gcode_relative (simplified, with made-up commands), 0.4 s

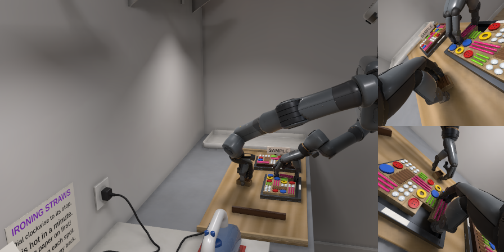R 392 -86 41, 11 -1 -99, 99 6 11, 59, tips 16 8 123, 27 84 124, 6 83 124, -13 42 57. L 565 -12 36, 0 0 -100, 19 98 0, 43, tips 17 -17 124, 26 -76 125, 6 -76 125, -13 -40 66. Base. Camera 280 1515 709, 33 -91 -26, -94 -33 -3

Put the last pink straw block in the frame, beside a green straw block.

T1 G91 G1 X0.0 Y0.0 Z0.0 A0.0 B0.0 C0.0 S45.4
T1 M100 (thumb) -0.6 -8.7 0.4
T1 M100 (index) 0.0 4.6 0.4
T1 M100 (middle) 0.0 5.4 0.8
T1 M100 (ring) -0.1 0.0 0.1
T2 G91 G1 X0.2 Y0.2 Z-0.3 A0.0 B0.0 C0.0 S27.3
T2 M100 (thumb) -0.1 -7.2 0.0
T2 M100 (index) -0.2 4.5 -0.7
T2 M100 (middle) 0.0 6.1 0.0
